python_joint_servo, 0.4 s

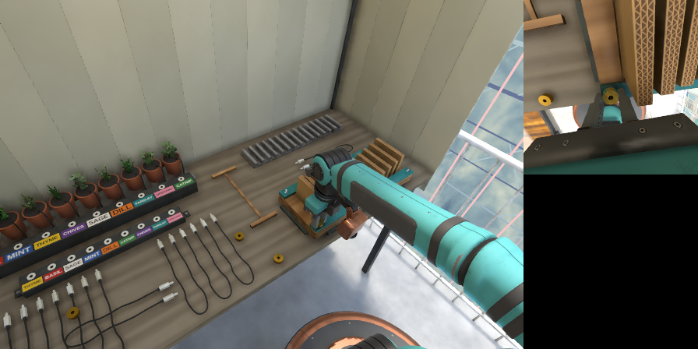R joints -3 -22 129 0 72 166, 421 20 67, 0 0 -100, 29 -96 1, 25. Base. Camera -26 397 805, 66 -27 -70, -36 -93 3
arm.servo_j([-0.059, -0.378, 2.251, -0.005, 1.265, 2.905])
arm.gripper.move(0.025)
base.move(0.000, 0.000, 0.000)

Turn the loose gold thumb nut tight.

arm.servo_j([-0.058, -0.379, 2.252, -0.003, 1.264, 2.370])
arm.gripper.move(0.040)
